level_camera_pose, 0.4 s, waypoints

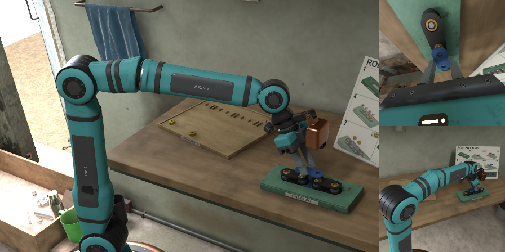R 208 868 1319, 32 91 -25, 61 0 79, 33. Camera 1809, -7 46 88, 99 14 0
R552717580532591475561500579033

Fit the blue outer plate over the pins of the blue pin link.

R552721580532591475561500579000
